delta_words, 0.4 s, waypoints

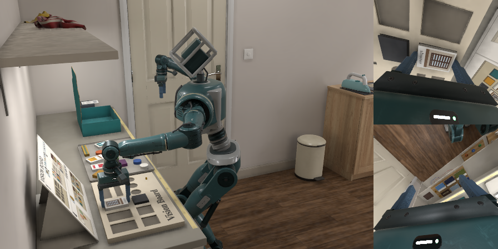R -159 563 2223, 0 100 0, -8 0 -100, 110. L -283 728 1228, 1 100 0, -93 1 -36, 85. Base. Camera 767, -1 33 95, 100 2 0

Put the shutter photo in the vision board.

L down 3 tipaway 0 close 10
